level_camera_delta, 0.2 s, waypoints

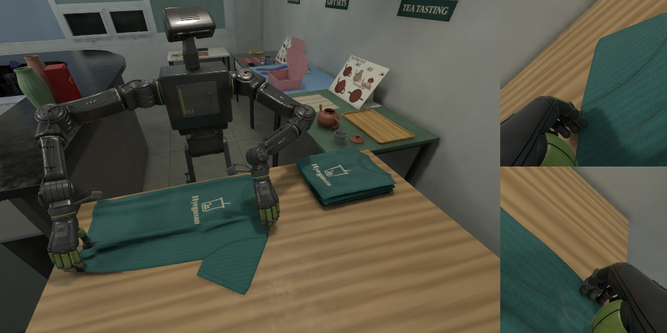R -554 663 386, 0 100 0, 25 0 -97, 58, tips 15 11 124, 21 83 125, 4 83 125, -13 84 122, -27 86 109. L 26 661 534, 1 100 0, -25 0 97, 58, tips 15 -10 124, 21 -83 125, 3 -84 126, -13 -84 121, -27 -86 109. Base. Camera 1488, -2 63 78, 100 3 0

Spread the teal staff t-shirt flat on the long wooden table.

R501499500t500499500i500500500m500500500r500500500l500500500 L500502500500500500501t500501499i500499500m500499500r500500500l500500500 B499500500
